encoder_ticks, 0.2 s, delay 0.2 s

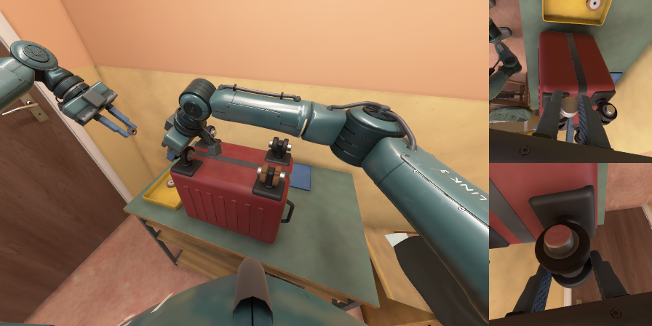R joints 93 -4 -84 76 79 -61 7, 490 211 312, 28 53 -80, -95 30 -14, 48. L joints 91 59 -71 66 116 -97 -98, 528 357 355, 7 -56 -82, 92 -29 28, 21. Torso joints 375. Base. Head 2 41. Camera 114 3 591, 76 3 -65, 3 -100 0
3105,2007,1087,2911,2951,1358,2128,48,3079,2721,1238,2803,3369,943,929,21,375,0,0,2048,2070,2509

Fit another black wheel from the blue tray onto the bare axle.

3103,2038,1088,2954,2947,1353,2141,38,3079,2721,1238,2803,3369,943,929,0,375,0,0,2048,2070,2509
